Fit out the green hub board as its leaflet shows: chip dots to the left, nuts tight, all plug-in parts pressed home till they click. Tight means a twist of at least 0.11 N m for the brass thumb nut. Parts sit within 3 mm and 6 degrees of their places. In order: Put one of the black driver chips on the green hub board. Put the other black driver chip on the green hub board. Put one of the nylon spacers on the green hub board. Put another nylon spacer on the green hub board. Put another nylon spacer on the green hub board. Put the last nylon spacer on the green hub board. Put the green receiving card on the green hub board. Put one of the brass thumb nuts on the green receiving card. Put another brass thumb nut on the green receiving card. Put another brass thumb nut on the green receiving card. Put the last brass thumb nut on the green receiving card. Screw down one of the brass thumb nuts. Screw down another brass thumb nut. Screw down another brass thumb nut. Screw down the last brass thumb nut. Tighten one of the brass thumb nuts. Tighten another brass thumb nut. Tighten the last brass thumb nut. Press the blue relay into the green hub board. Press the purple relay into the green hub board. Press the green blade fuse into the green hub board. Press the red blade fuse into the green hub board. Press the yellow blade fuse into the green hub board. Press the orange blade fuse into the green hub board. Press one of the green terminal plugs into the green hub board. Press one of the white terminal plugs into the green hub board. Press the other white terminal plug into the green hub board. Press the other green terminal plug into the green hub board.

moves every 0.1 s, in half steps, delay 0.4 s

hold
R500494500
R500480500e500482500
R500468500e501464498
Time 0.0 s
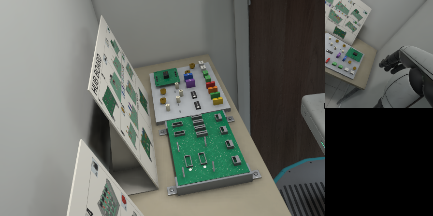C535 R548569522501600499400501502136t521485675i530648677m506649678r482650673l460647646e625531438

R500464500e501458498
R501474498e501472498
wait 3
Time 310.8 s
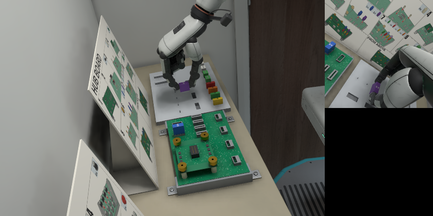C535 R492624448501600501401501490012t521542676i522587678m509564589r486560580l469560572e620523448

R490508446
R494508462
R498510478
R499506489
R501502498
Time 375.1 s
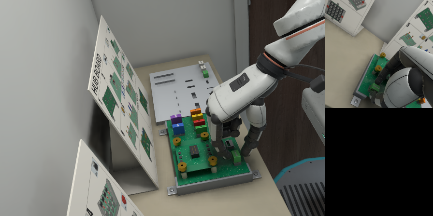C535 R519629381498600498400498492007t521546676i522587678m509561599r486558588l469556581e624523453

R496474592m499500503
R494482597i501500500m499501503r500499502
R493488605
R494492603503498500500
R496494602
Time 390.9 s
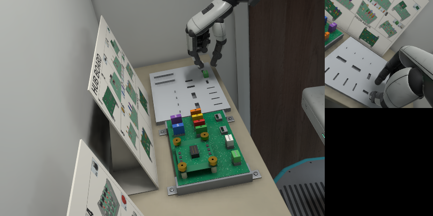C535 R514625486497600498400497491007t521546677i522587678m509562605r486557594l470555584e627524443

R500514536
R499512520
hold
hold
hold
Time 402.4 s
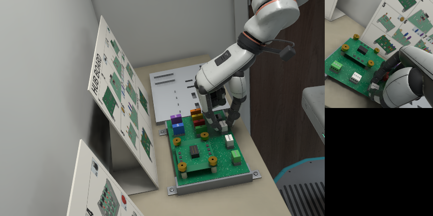C535 R515630409499600496400498491001t523550676i529580679m510564589r486561580l469559573e636525455

R502498504
R499494504
R499492504
hold
hold
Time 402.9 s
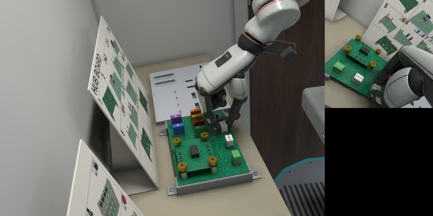C535 R515630408499600496400499491001t520550676i524580678m510564589r486561580l469559573e636525455

Rt502515496i501485495
Rt500501500i500499500
Rt500499500i500501500
Rt500499500i500501500
R500496503t500498499i500501499
Rt500498499i500502499
Rt500497499i500503499
Rt500498500
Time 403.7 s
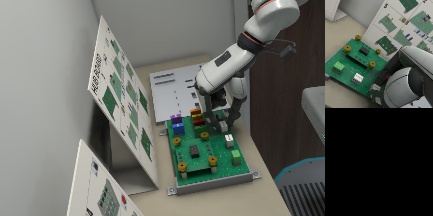C535 R515629409499600496400499491004t520548677i524582679m510564589r486561580l469559573e637525456

Rt500500501i499503500m500500503r500498503l500499502
Rt501501501m500498510r500499505l500499505
Ri498501500m500499507r500496507l500498504
Rm499499510r500498508l501498508
Rm499499508r500500506l501499505
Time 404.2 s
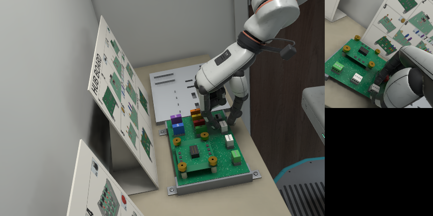C535 R515629409499600496400499491009t520545676i524586678m510564589r486561580l469559573e637525456

R501492506m499499507r500501505l501501504
R500476513m500500503r500500503l501500502
R499466533m500500502l501500502
R499466556r500499502
R500474577502500501500m500500501l500499502
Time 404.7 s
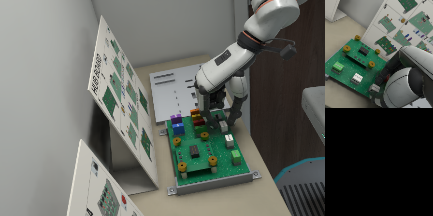C535 R515629409499600496400499491007t521546677i522587678m509562603r486558590l469556581e637525456

R499482591
R497490600
R497496603503500500500
R498504601
R498506601504500501500
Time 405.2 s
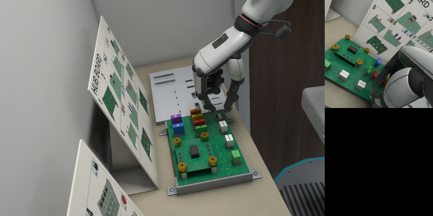C535 R515622422499600496400498490007t521546677i522587678m509561605r486557593l470556584e646528453

R498508601
R498512601
R497514600
R498516598504500501500
R499518594
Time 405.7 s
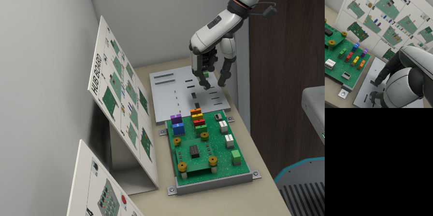C535 R515621449498600497401498490007t521546677i522587678m509561605r486557594l469555585e646527443

R500518587
R498518576506500499500
R500518561
R499516546
R499514530
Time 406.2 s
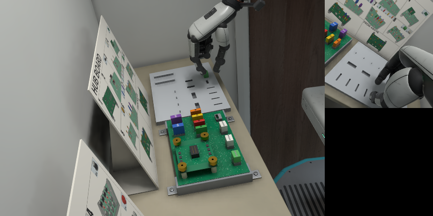C535 R515625475497600497401497490007t521546677i522587678m509561605r486557594l469555585e633525441

R502512517
hold
hold
hold
R500500500
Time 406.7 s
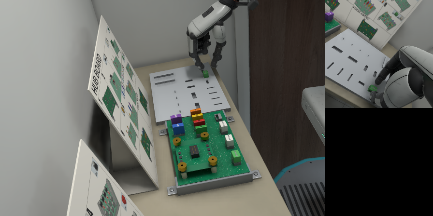C535 R515630489497600499401497490007t521546677i522587678m509561605r486557594l469555585e626524444

R498502499
R491512498
R487524497
R488528498
R496522499
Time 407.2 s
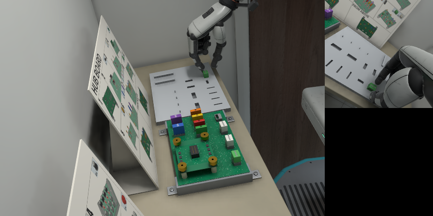C535 R515630489497600499401497490007t521546677i522587678m509561605r486557594l469555585e626524444

R498510499
R500502500
hold
hold
hold
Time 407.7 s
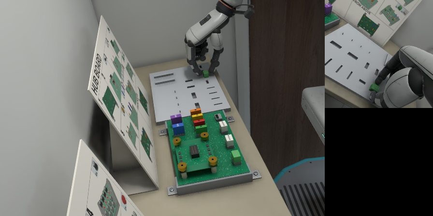C535 R512636488498600499401498490007t521546677i522587678m509561605r486557594l469555585e622523447

hold
hold
R501500498
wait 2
R500498500
hold
Rt500505500i500496500
hold
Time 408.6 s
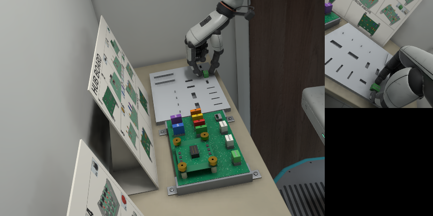C535 R512636488497600499401497490007t521546677i522587678m509561605r486557594l469555585e622523447

Ri500496500
Rt501500500i500501500
Rt501505498i501495498m500500499r500500499l501500499
Rt502511497i502490497m500500496r500500496l501501496
Rt501515495i502486495m500499495
Ri502487496m500500495r500500496l501501496
Rm500500495r500500496l501501496
Rm500500495r500500496
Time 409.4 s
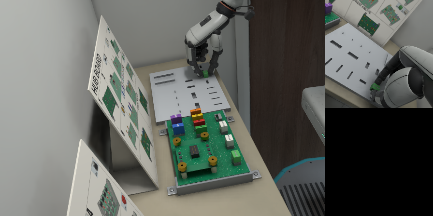C535 R512636488497600499401497490002t521550676i523584678m509562605r486557593l470555584e622523447

R500498500i502487496m500500496r500501496l500501497
R500494500m500500496r500501496l500501497
R500486500m500500496r500501496l500501497
R500480500
R501476498m500501496r499501497l500501497
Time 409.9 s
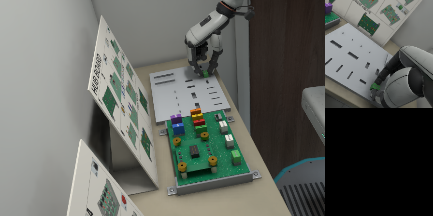C535 R512636488497600499401497490000t521551676i523583678m509562597r486557586l470557578e622523447

R503474500
R502478501
Rm500501498r500502499
hold
R500500500
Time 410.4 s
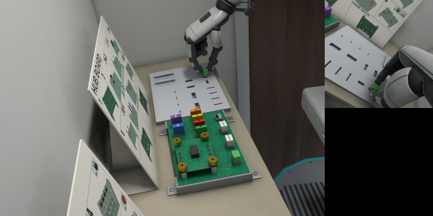C535 R512631488497600500401497490000t521551676i523583678m509562591r486558581l469559573e624523445

Rt502513496r499502499
R502494488
R503486471
R503480446
R504482424
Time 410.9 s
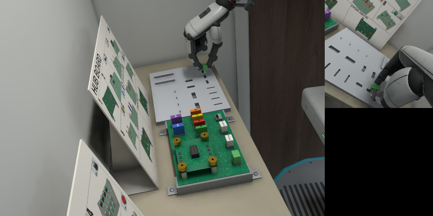C535 R512629488497600499401497490001t521551676i523583678m509564589r486560580l469559572e625523445

R504486408499502502500
R506490400
R506492397
R506492397
R506494397497500500500
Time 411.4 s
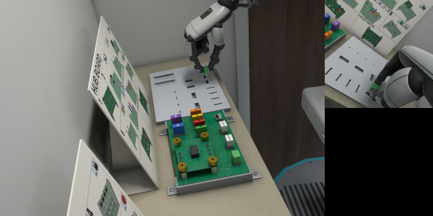C535 R513626473497600500400497491001t521551676i523583678m509564589r485561579l469559572e635525441

R506496397497502500500
R505500401
R505500407
R504504421
R503506436
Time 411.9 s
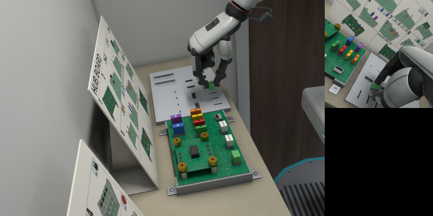C535 R514624445497600501400497492001t521551676i523583678m509564589r485561579l469559572e646527447

R502510453497502500500
R502510468
R501510483497500500500
hold
hold
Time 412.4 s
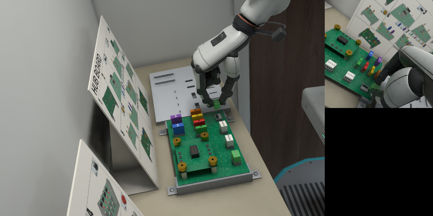C535 R514625425496600501400496493001t521551676i523583678m509564589r485561579l469559572e644527454

R502498501497500500500
hold
hold
hold
hold
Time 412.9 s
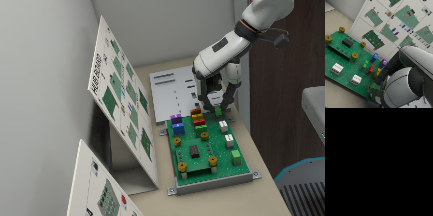C535 R514627423496600499400496493001t521551676i523583678m509564589r485561579l469559572e643527455

hold
R500500503
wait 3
R500502500
R499504502
R500504503
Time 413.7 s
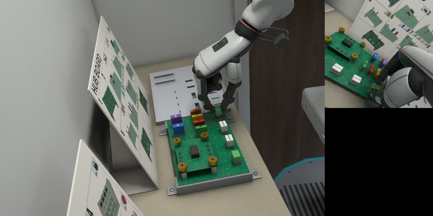C535 R514627423496600499400496493001t521551676i523583678m509564589r485561579l469559572e643527454

R502504501
R502506501
R500508500
hold
hold
hold
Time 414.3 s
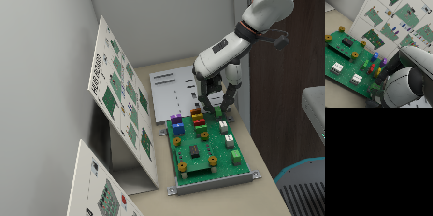C535 R514628423496600499400496493001t521551676i523583678m509564589r485561579l469559572e643527454

hold
R500502503t502516495i502483494m500500501
R500506503499502502500t503525491i504475490
R502510501t504527490i505473489
R502510501
R502514501i505473489
R500516500m500500499
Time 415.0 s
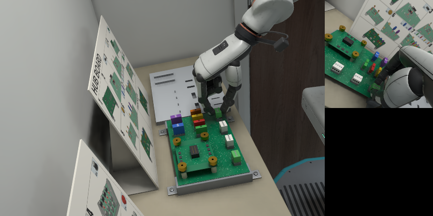C535 R514629423496600499400496493001t521551676i522583678m510564589r485561579l469559572e642526454

R500520500
R502524501
Rt503528489
hold
R500514500
